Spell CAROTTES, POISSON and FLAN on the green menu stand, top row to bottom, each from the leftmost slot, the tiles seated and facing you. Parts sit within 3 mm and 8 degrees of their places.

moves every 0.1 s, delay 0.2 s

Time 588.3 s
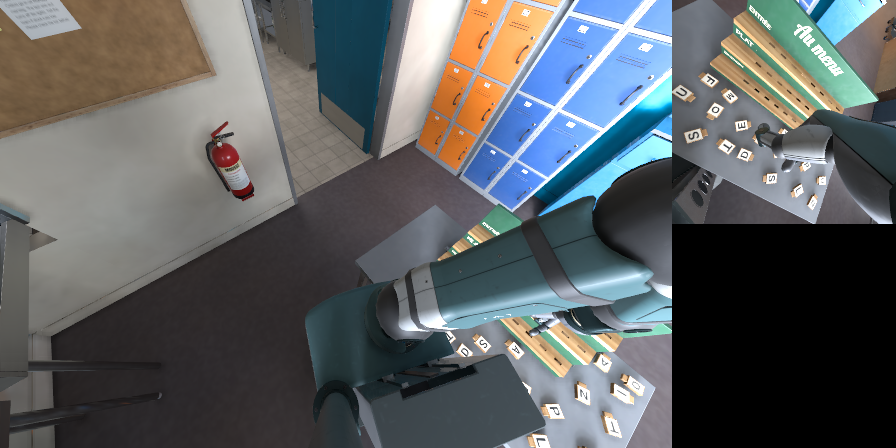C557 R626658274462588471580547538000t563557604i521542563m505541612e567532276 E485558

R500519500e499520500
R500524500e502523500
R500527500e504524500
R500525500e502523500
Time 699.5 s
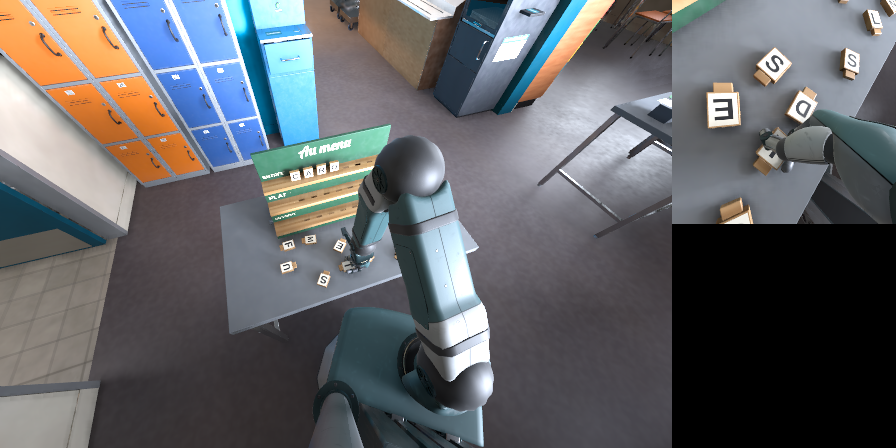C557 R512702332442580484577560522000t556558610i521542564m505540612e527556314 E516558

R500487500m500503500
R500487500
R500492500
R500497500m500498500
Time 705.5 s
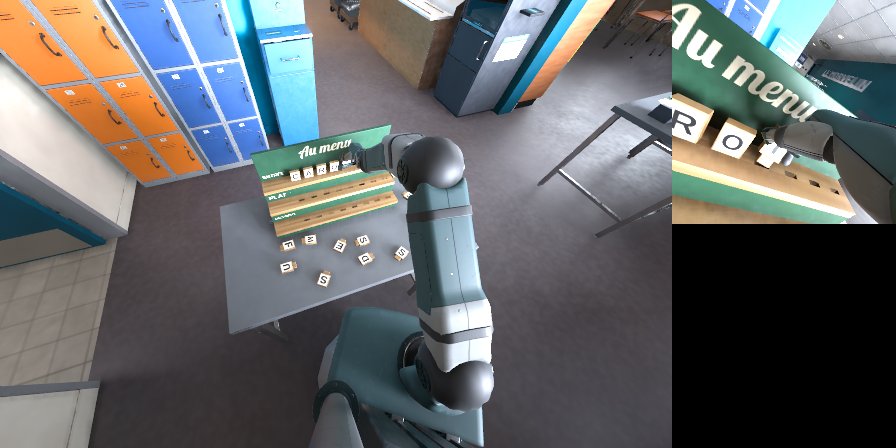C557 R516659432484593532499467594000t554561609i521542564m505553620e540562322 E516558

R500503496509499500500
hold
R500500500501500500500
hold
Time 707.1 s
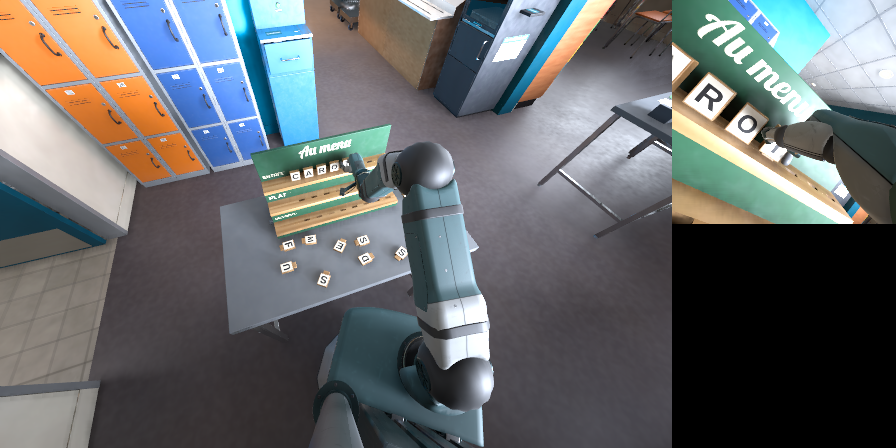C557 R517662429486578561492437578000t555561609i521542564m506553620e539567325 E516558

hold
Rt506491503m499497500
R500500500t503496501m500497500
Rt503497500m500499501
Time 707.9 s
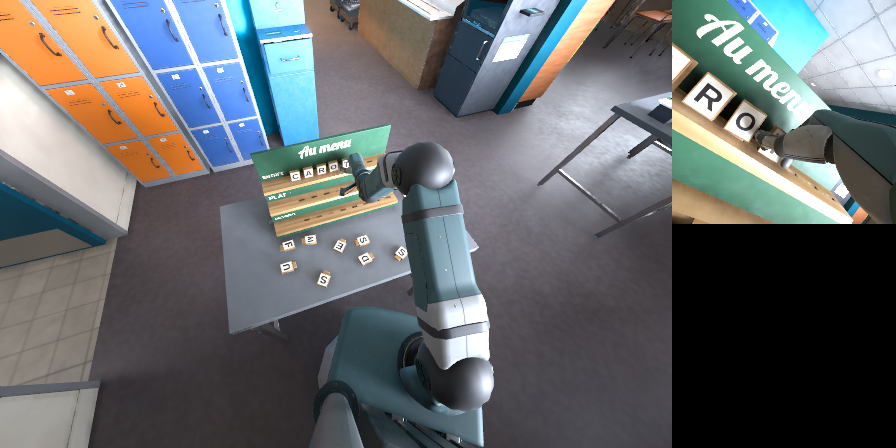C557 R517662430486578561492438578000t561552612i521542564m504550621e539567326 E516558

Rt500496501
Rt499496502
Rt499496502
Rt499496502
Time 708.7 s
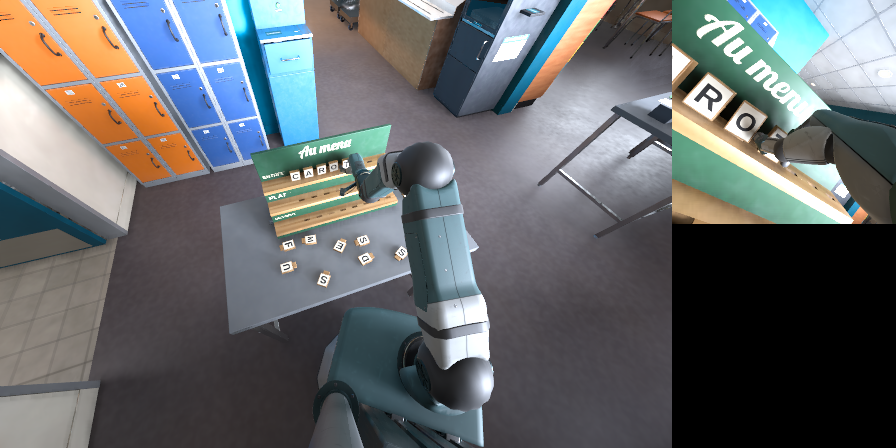C557 R517662429486578561492438578000t558547615i521542564m504552623e538567326 E516558

R501500495499500501500t495493503
R504500486496501503500t495497502
R506500477492503507500t496501501
R506503471485506513500t500506498
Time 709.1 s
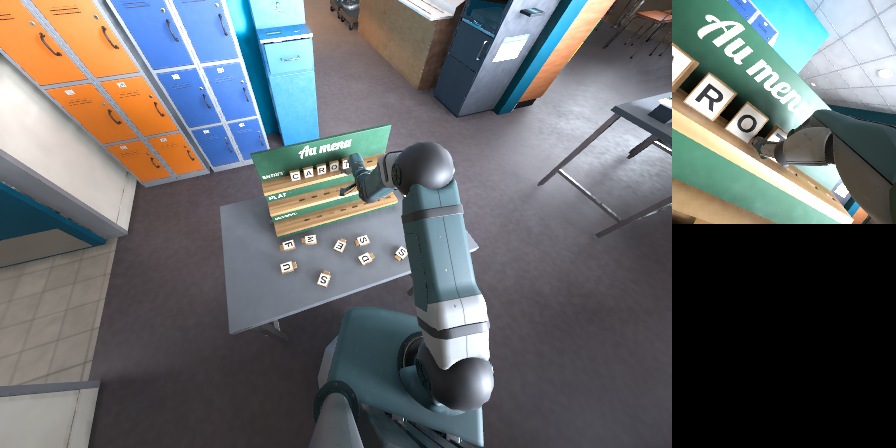C557 R517662428485578560493438578000t554541618i521542564m504552623e539565324 E516558

R505506469480508517500t502505498
R502506470477511519500t503503498
R500505473476513520500
R498503475476515520500
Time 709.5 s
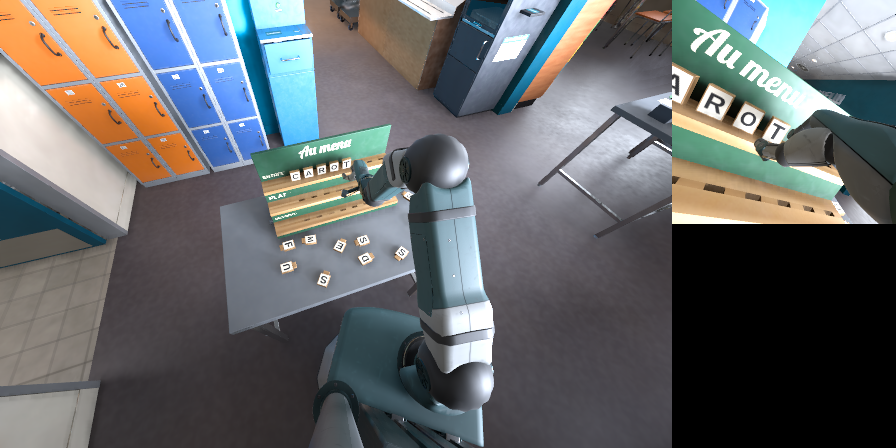C557 R518664415474586544511458590000t553546617i521542564m504552623e540557319 E516558

R497502477476516518500
R497500478476517517500
R496498480476519516500
R496495483476520514500
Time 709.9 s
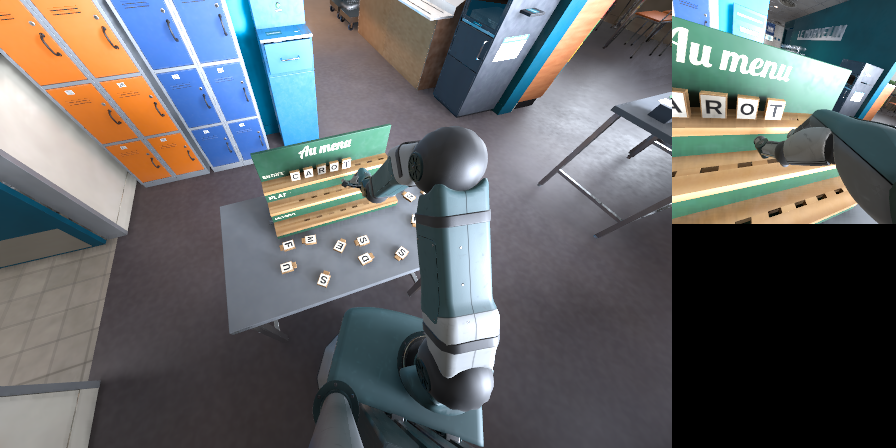C557 R517666404456587522538496592000t555546616i521542564m504552623e540551313 E516558

R495495486477521512500
R495494489478522511500
R495495491478523509500
R495494493478524507500
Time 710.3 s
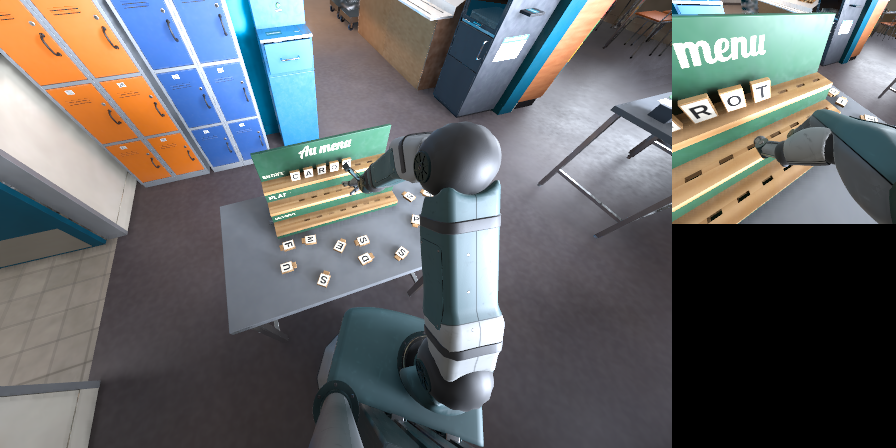C557 R514664397443582509560534572000t555546616i521542564m504552623e540548310 E516558

R495496496479525505500
R496498499480525504500
R497500501481525502500
R497502502483523500500
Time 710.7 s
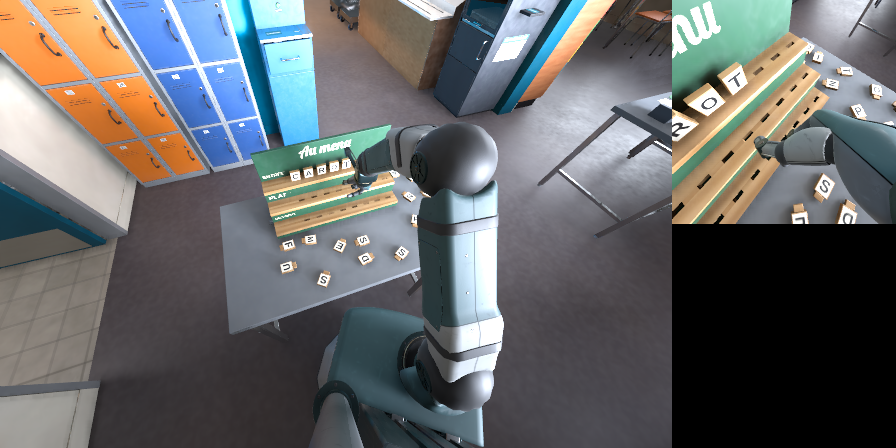C557 R512662394437578506574558534000t555546616i521542564m504552623e538550312 E516558

R498505502486519499500
R499509502490515499500
R500508502494510499500
R500505501
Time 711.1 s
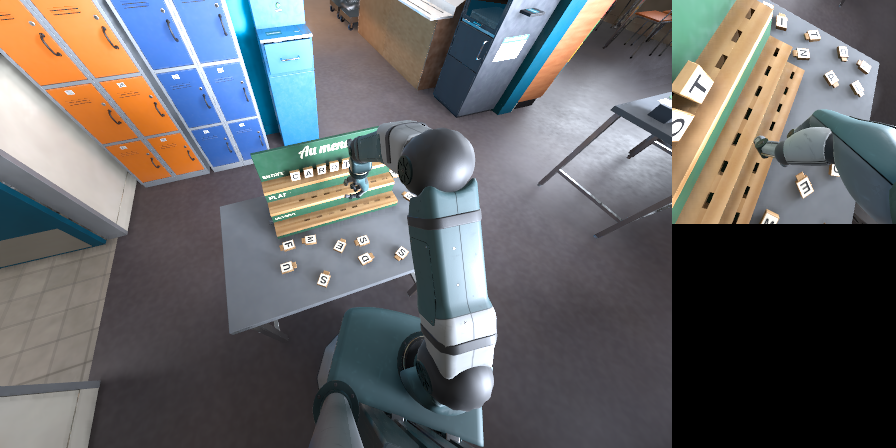C557 R511663395439579508579561496000t555546616i521542564m504552623e536556317 E516558

R500501500499501500500
hold
hold
B501500497
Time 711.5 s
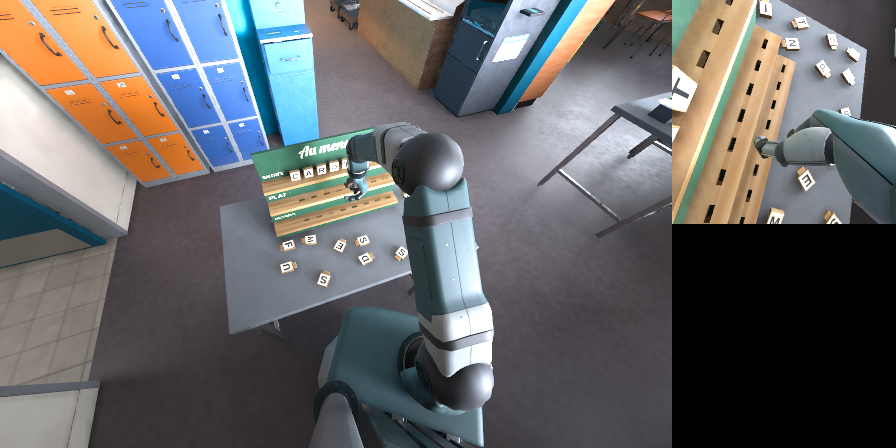C557 R511665395441580509579560488000t555546616i521542564m504552623e536557318 E516558

B503500486
B507500470
R502500501 B511500454
B515499441
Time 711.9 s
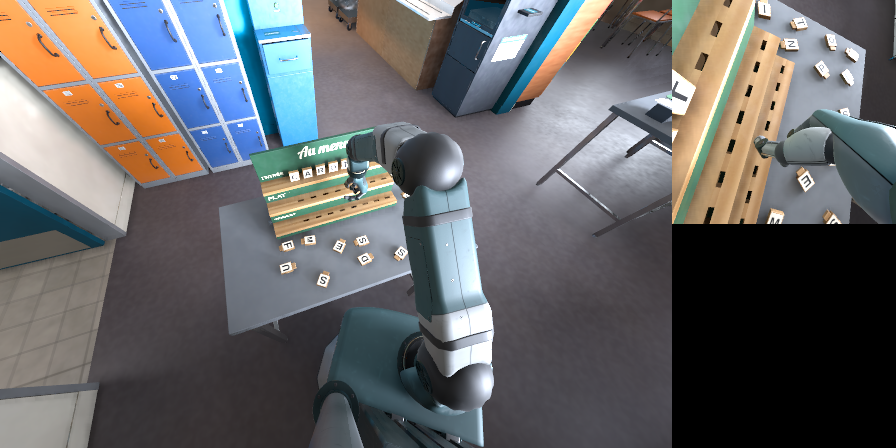C557 R511665395441580509579560488000t555546616i521542564m504552623e537557319 E516558

R502500501 B517499431
R502500501 B518499428
B518499429
B517499434
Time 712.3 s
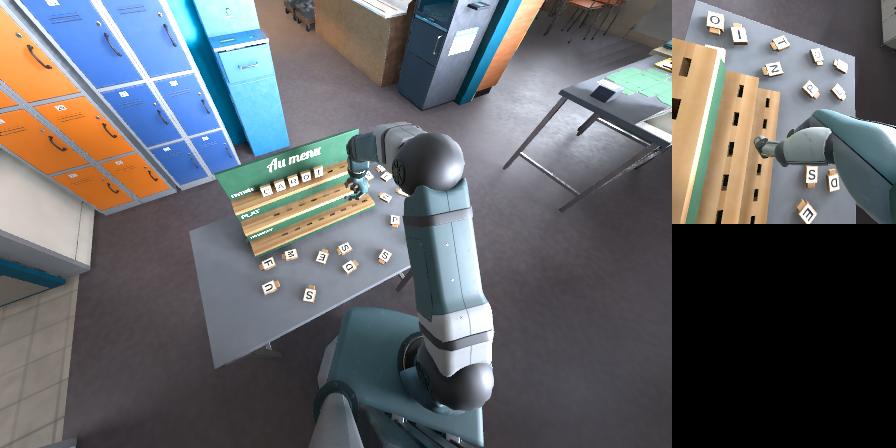C557 R511665395441580509579560488000t555546616i521542564m504552623e538557319 E516558

B514499442
B511499456
B507500472
R498500499
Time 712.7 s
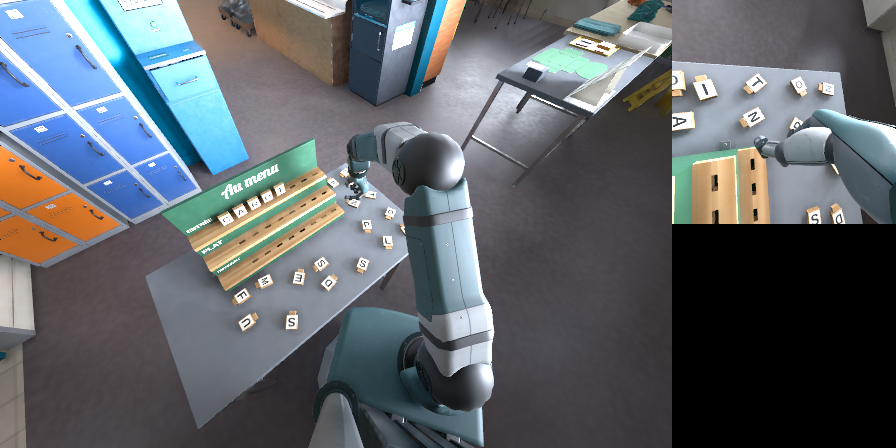C557 R511665395440580509579560488000t555546616i521542564m504552623e537557318 E516558

R497500499
hold
hold
R501500500
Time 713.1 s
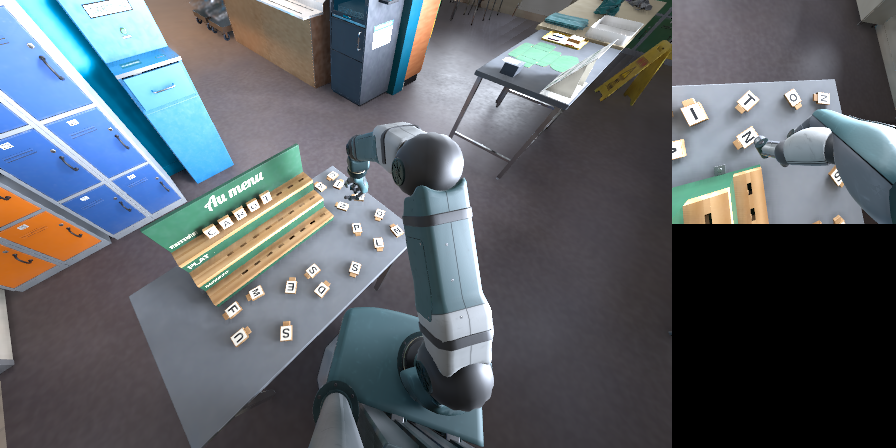C557 R511665396441580509579560488000t555546616i521542564m504552623e536558318 E516558

hold
hold
hold
R500501501
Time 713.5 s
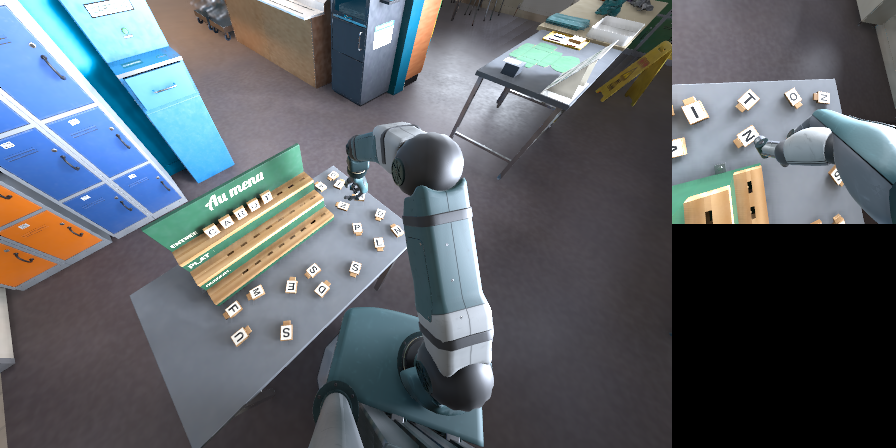C557 R511665395441580509579560488000t555546616i521542564m504552623e536557318 E516558

R500509506
R499519512
R499531519499501500500
R499537523
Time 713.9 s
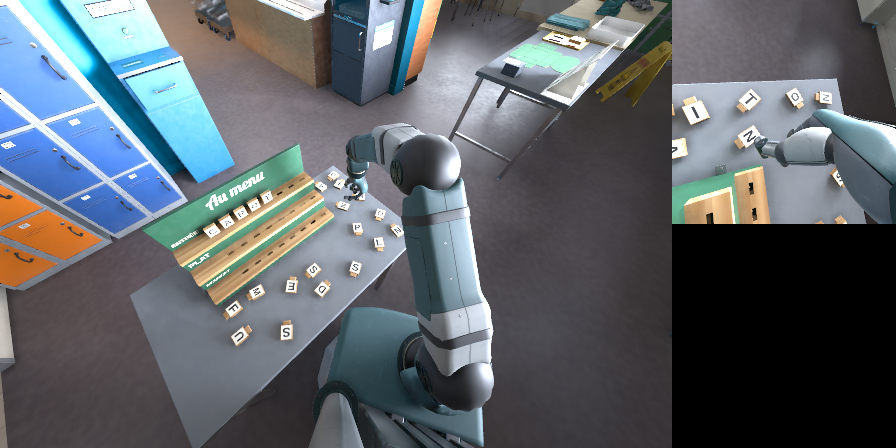C557 R511669398441580509579560488000t555546616i521542564m504552623e535561321 E516558

R499539523
R499537522501501500500
R499530518
R500521513
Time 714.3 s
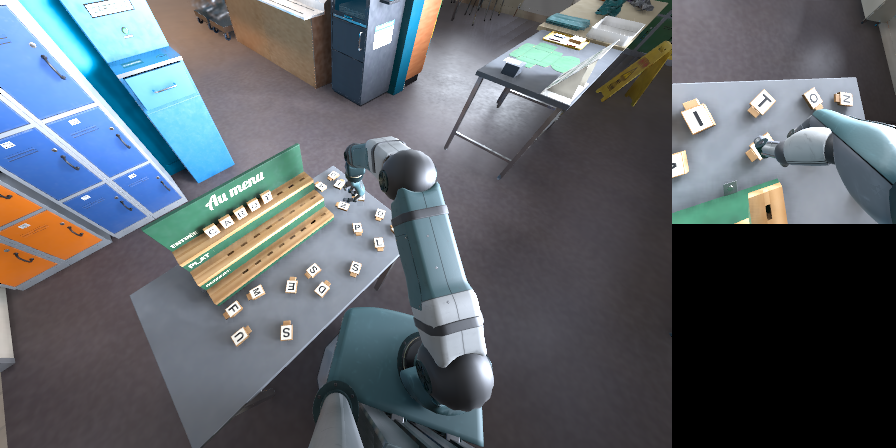C557 R510684407441580508579560487000t555546616i521542564m504552623e534577330 E516558

R500511506
hold
R500500500501500500500
hold
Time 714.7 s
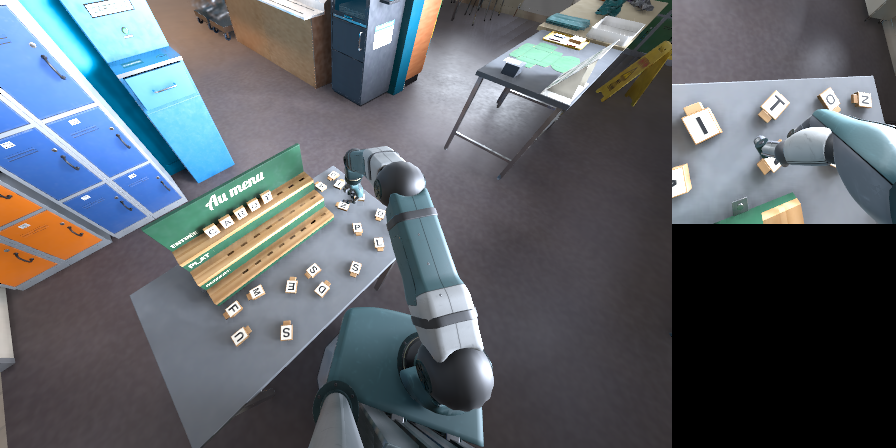C557 R510690411441580509579560487000t555546616i521542564m504552623e534584332 E516558

hold
Rt503503498m500492494
hold
Rt503502498m501493495
Rt503501498m501496495
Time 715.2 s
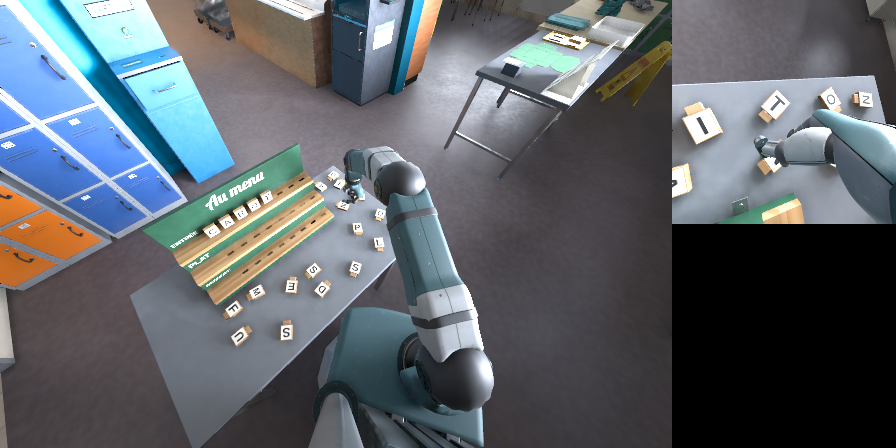C557 R510690411441580509579560487000t556548615i521542564m504548620e534584332 E516558

Rt503501498
Rt503501498m500498496
Rt503501498
Rt503501498
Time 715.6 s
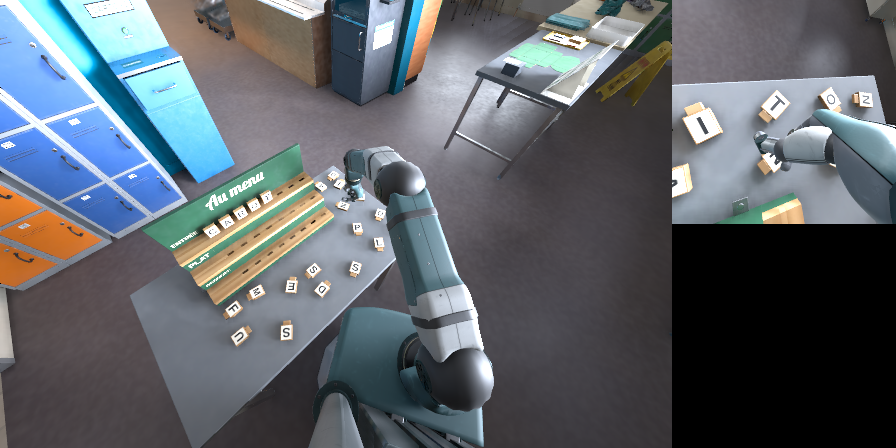C557 R510690411441580509579560487000t560550612i521542564m505542614e534584332 E516558

Rt503501498
Rt503501498
Rt503501498
Rt502501498
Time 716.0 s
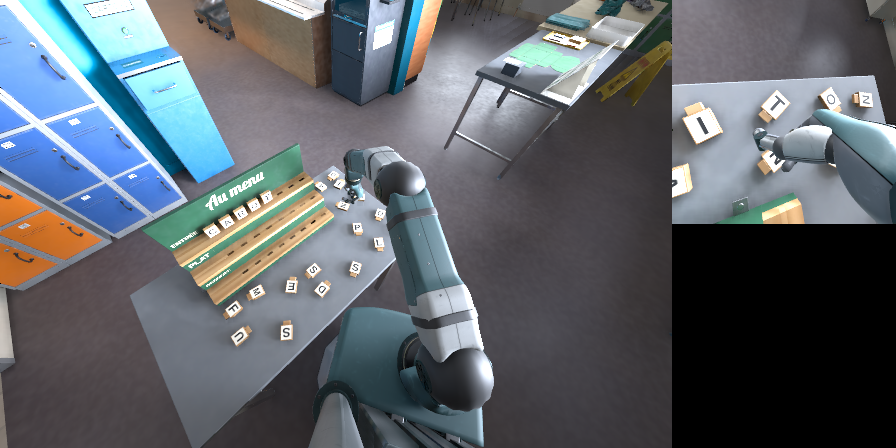C557 R510690411441580509579560487000t564551610i521542564m505541612e534584332 E516558

E502500
Rt500501499 E518500
E546500
Rt499501499 E581500
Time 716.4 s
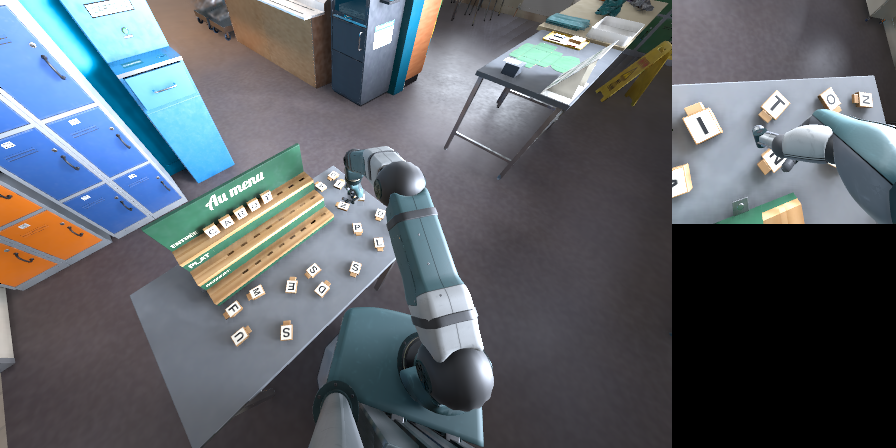C557 R511690411441580510579560487000t566552608i521542564m505541612e534584332 E516558

E613500
Rt499501499 E633500
Rt499502499 E639500
E628500
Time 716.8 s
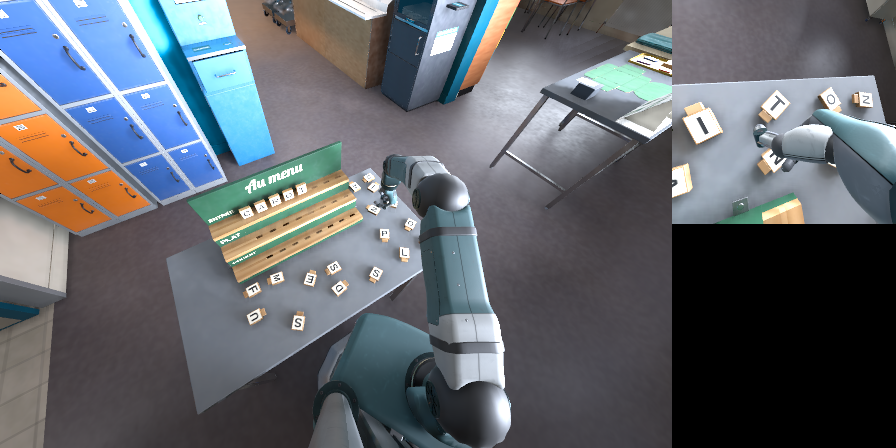C557 R567690398447580529570560462000t565553607i521542564m505541612e564584316 E536558

Rt499502499 E603500
E567500
hold
Rt499501499
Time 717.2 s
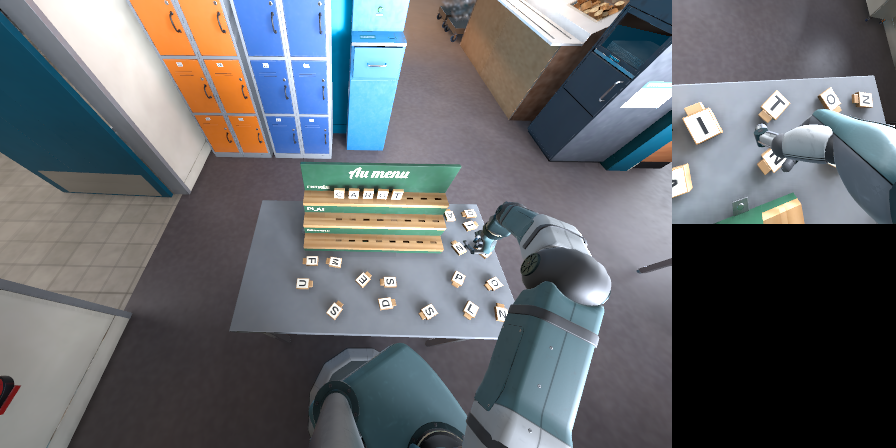C557 R638690343468580551542560432000t564555606i521542564m505541612e595584274 E565558

hold
Rt499501499
Rt499501499
hold
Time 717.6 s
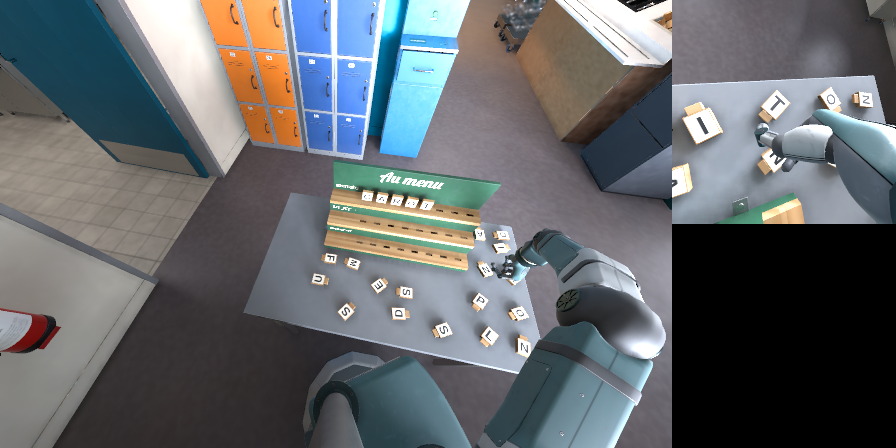C557 R646690332472580553536560429000t563557604i521542564m505541612e597584267 E570558

Rt501499500
R507501496t500499500
R516502491t500499500
R523504486
R527506483500499500500
R526509484t500501500
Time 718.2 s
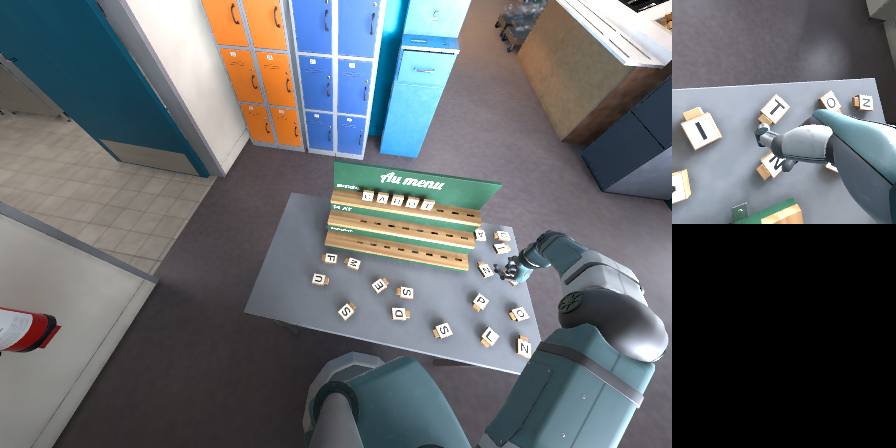C557 R651691330472580553536560429000t563556604i521542564m505541612e600586265 E570558

R523513486
R514516492
R506517497
R501515499t500499500
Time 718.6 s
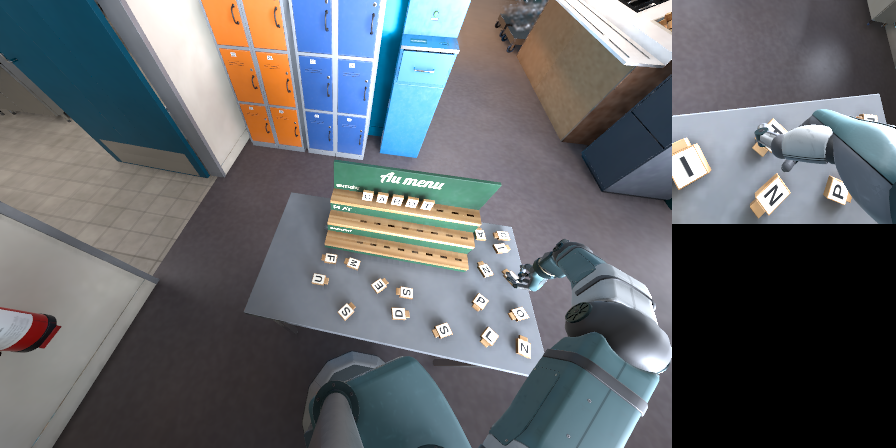C557 R661695324472580553537560429000t563557604i521542564m505541612e605592262 E570558

R500510500
R501507500
R502504501
R503503501t500501500
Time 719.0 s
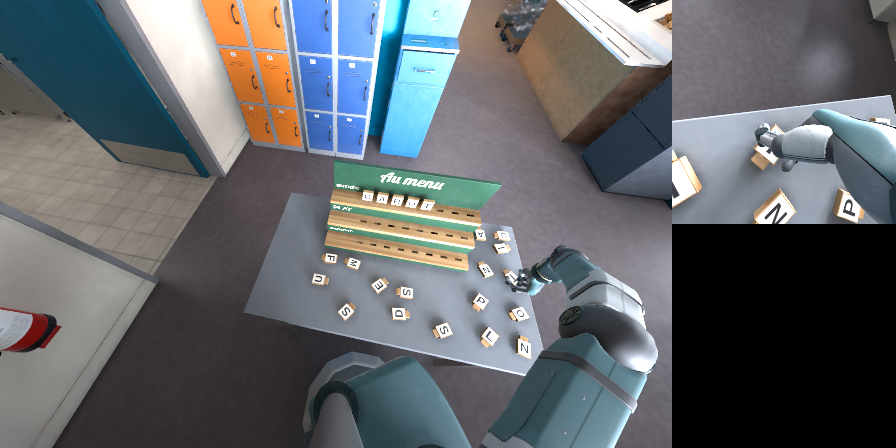C557 R661701323472580553537560429000t563556604i521542564m505541612e606596263 E570558

R502502501
R501502500
R500502500
Rt500499500
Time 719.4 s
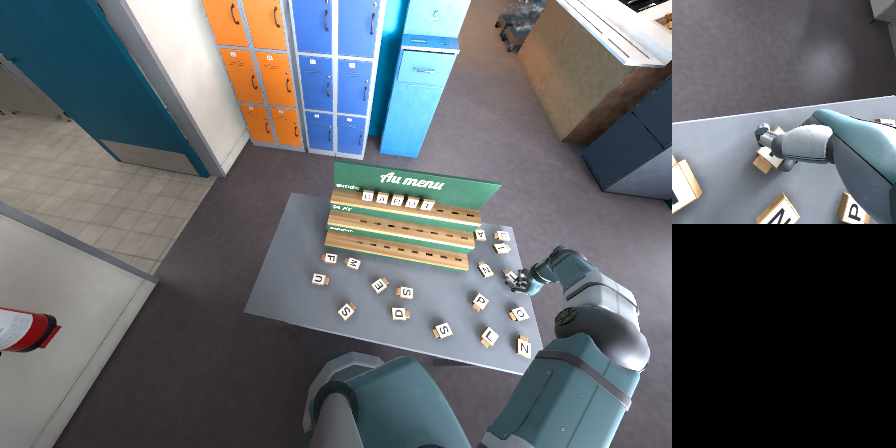C557 R662702324472580553537560429000t563557604i521542564m505541612e606598263 E570558

Rm500501500
Ri499501499
Rm499502501
Rt500501500m499503502
Rm499504503
R500501500i501499501
Rt500499500m499504503
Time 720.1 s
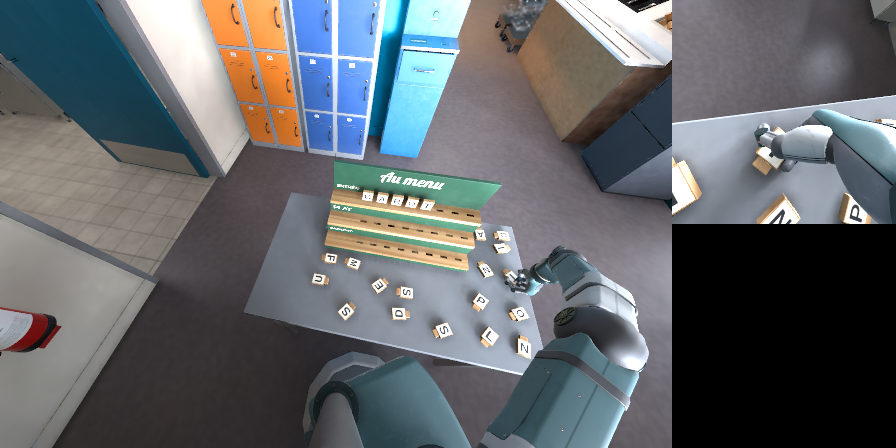C557 R662702324472580553537560429000t563557604i520542563m505541611e606598263 E570558

Rt500499500
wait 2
Rt492507500m499503503
hold
R500502500t492507500
Rt492507499
Rt492507499
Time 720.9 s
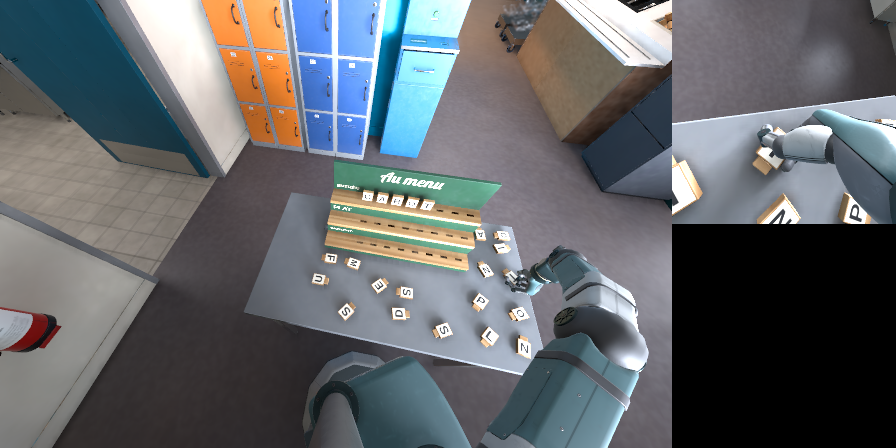C557 R662702324472580553537560429000t556562604i521542564m505541612e606598263 E570558

Rt492507498
Rt493507498
Rt495505499
Rt496504499
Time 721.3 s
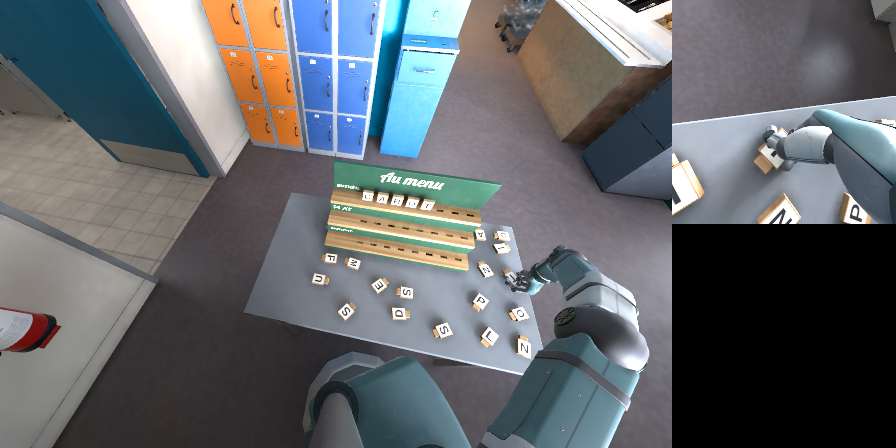C557 R663702324472580554537560430000t552565605i521542564m505543614e606598263 E570558

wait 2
R499502499
R499499499t497502500
R499495499
R500490500t498501500m500499499
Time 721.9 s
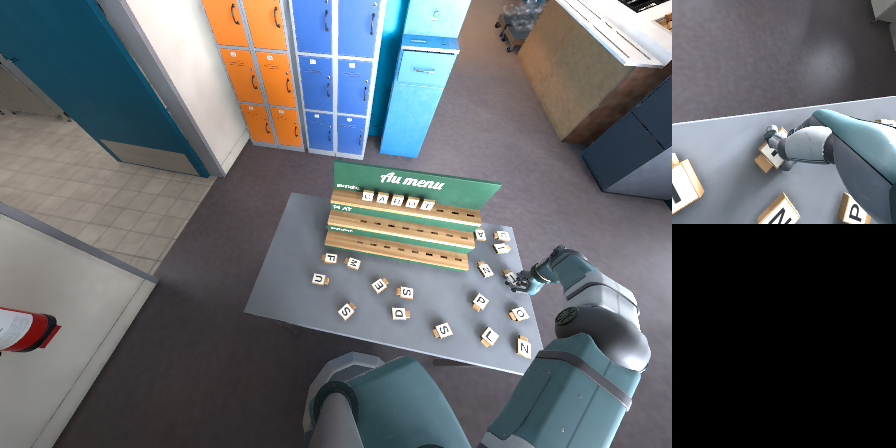C557 R662701324472580553537560429000t552566605i521542564m504544614e606597263 E570558

R500487500
R500487500
R500491500
Rt498500500
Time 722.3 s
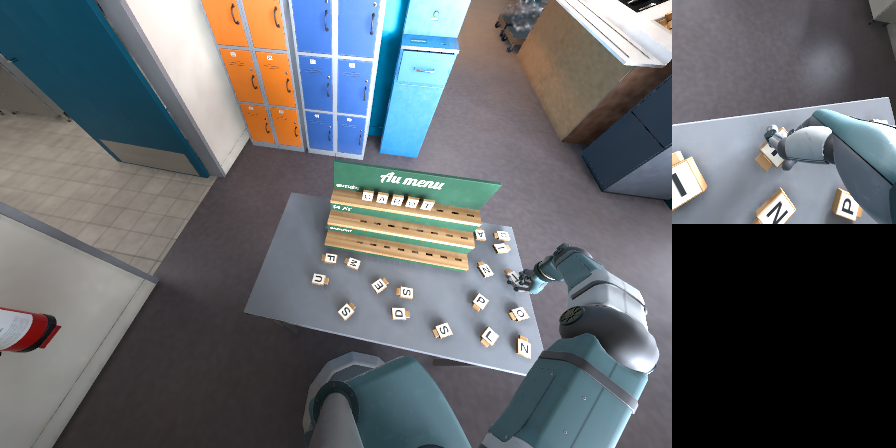C557 R662697324472580553537560429000t552567605i521542564m504545614e606594262 E570558

hold
hold
Rt494503500m499505503
Rt493504500
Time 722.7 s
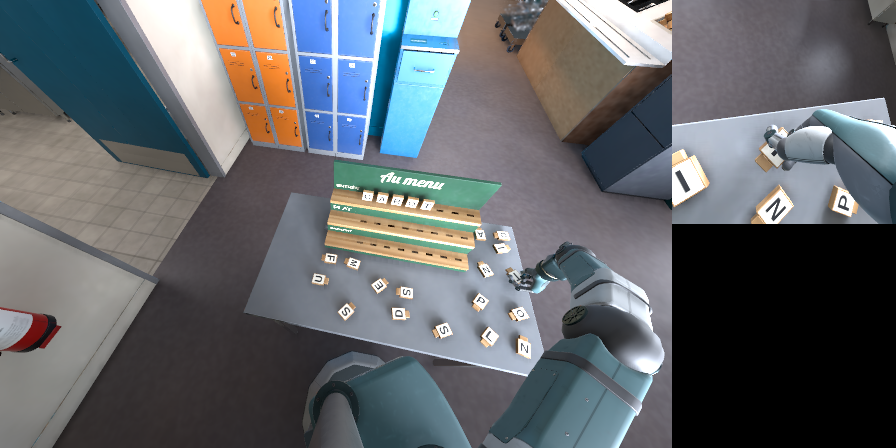C557 R662696324472580553537560429000t552566605i521542564m504544614e605594262 E570558

Rt493505499m498505503
Rt494503500m499502502
Rm500498501
Rt495498503
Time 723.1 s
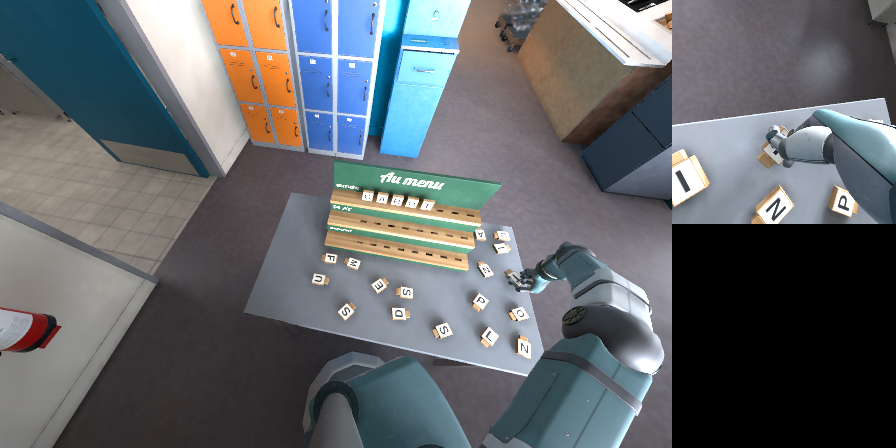C557 R662696324472580553537560429000t549569605i521542564m502553619e605594262 E570558

hold
hold
hold
R500503499
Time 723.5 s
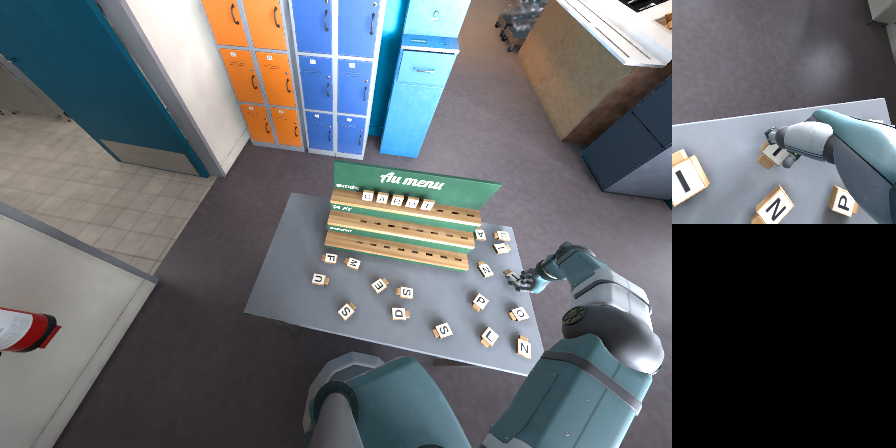C557 R662696324472580553537560429000t549566608i521542564m502551620e605594262 E570558

R500506499
R500507500
R500506500
R500505500
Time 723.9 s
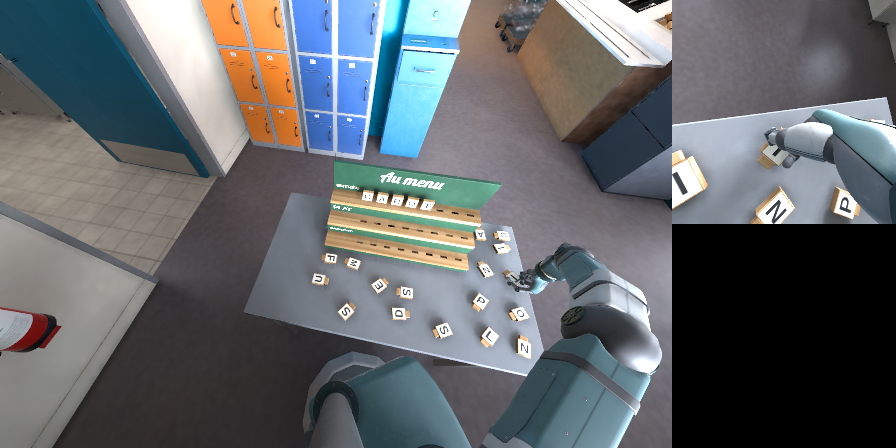C557 R662698324472580553537560429000t549566608i521542564m502551620e606595263 E570558

R500503500
R500502500t498499501m500500501
Rt500497502m500500501
Rt502496501
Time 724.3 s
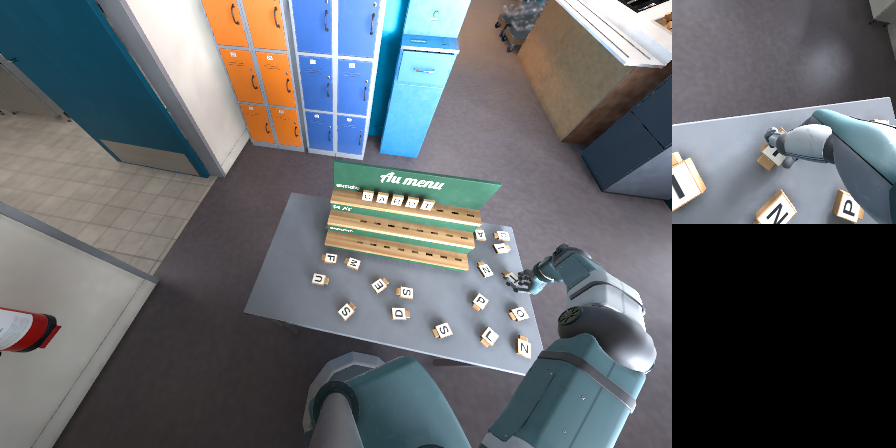C557 R662699324472580553537560429000t549566608i521542564m502550620e606596263 E570558

Rt502496501m500500501
Rt499497502m500501501
Rt496499502m499502502
Rt505490504m502495497
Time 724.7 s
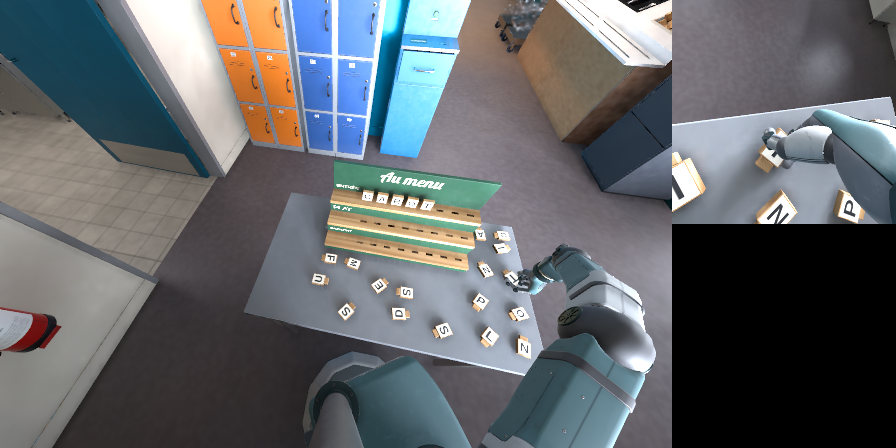C557 R662699324472580553537560429000t552562609i521542564m502550621e606596263 E570558

Rt503490505
Rt503490505
Rt503489504
Rt501496501
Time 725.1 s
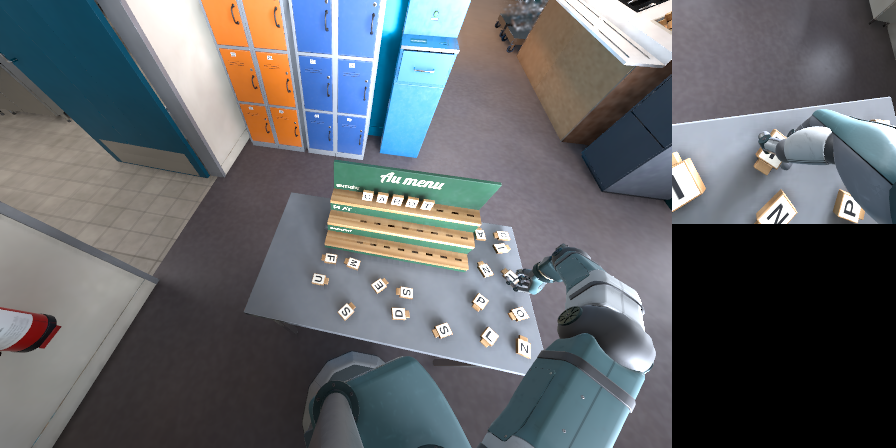C557 R662699324472580553537560429000t554552614i521542564m504545618e606596263 E570558

Rt501496501
hold
Rt500499500
Rt500499500
hold
Rt500501500
Rt500501500
Rt500501500
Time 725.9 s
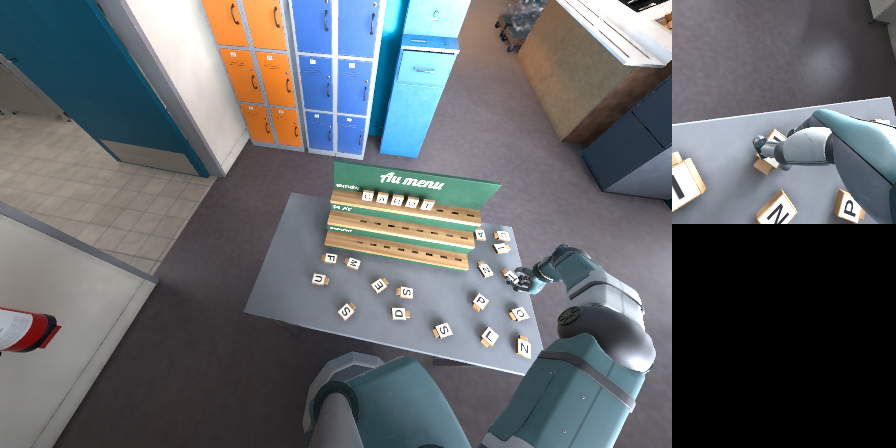C557 R662699324472580553537560429000t556546616i521542564m504545618e606596263 E570558

R500496498t503503497
R502488494
R505482487t503502498
R507482478t503502498
R508485476t503502498
R507489479500500500500t503502498
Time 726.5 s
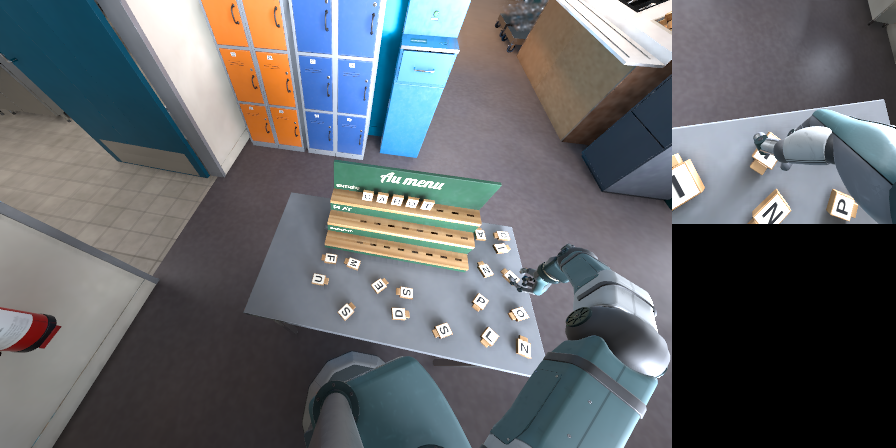C557 R664694320472580553537560429000t559549613i521542564m504545618e606589260 E570558

R505493486t503502498
Rt503501498
Rt503501498
Rt503501498
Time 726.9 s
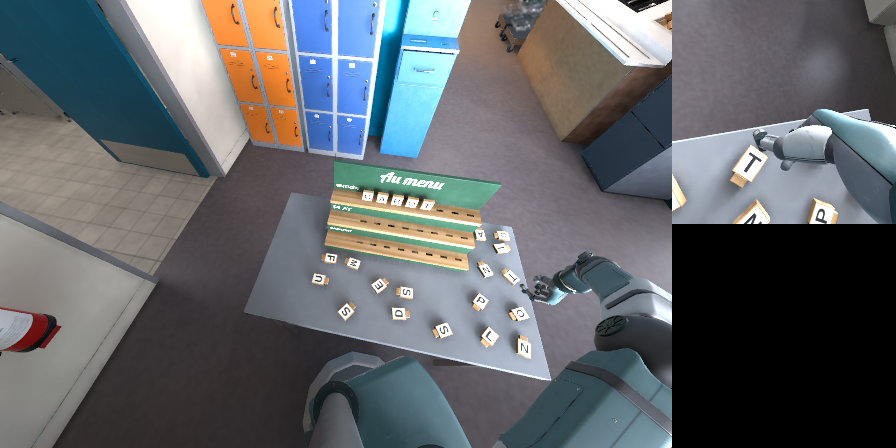C557 R666690313472580553537560429000t563551610i521542564m504545618e607584256 E570558

hold
hold
Rm501496495
Rm501497496
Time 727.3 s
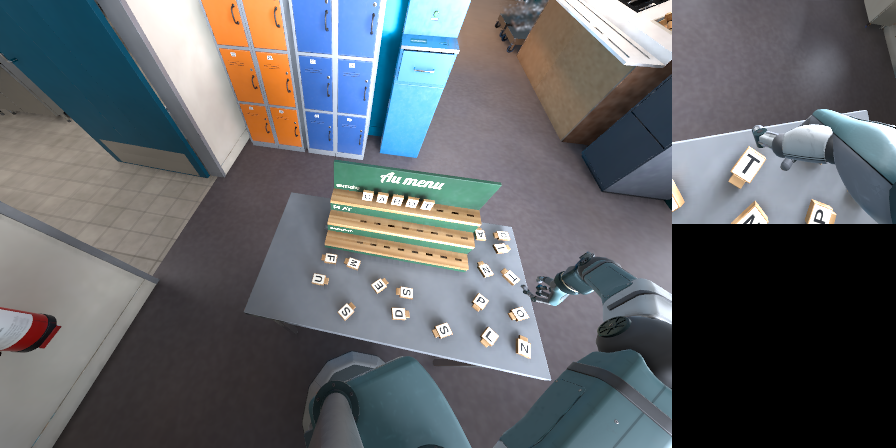C557 R666690313472580553537560429000t567552608i521542564m504545618e607584256 E570558

Rm501498496
Rm500499498
hold
hold
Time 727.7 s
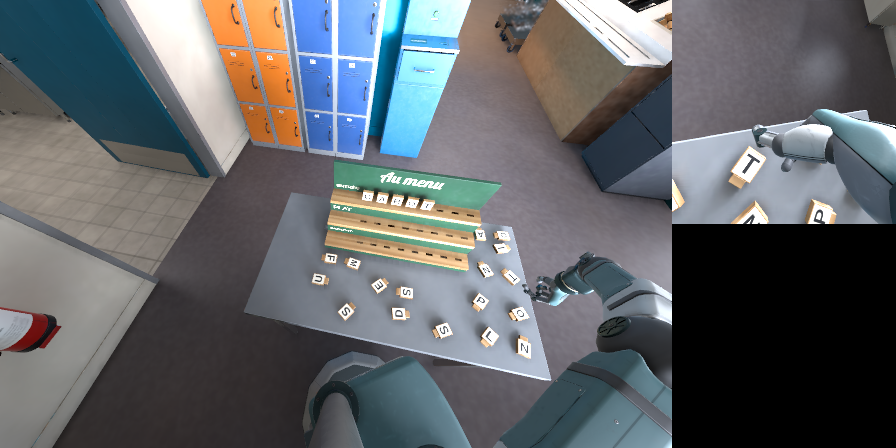C557 R666690313472580553537560429000t567552608i521542564m505542613e607584256 E570558

hold
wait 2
R497501506500498500500t501497501
R493503514500496500500
R491506520500495500500
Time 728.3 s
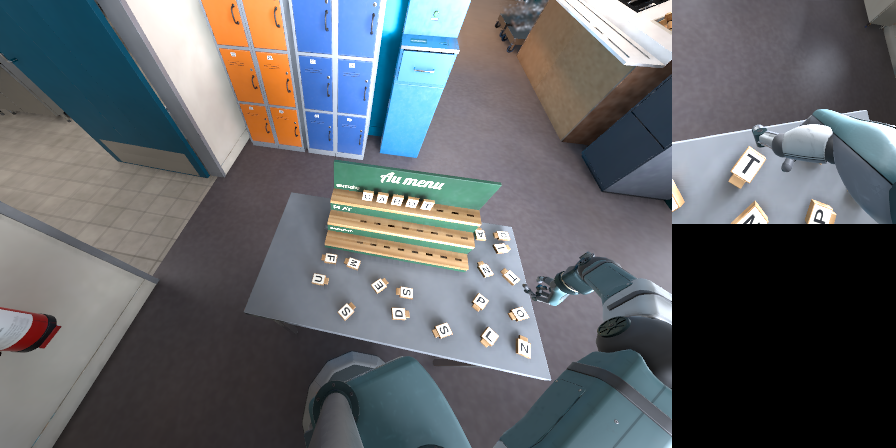C557 R666690313472580553538560430000t567551608i521542564m505541612e607585257 E570558

R491508521500495500500t501498500
R492512517500496500500
R494515512500497500500
R497516506
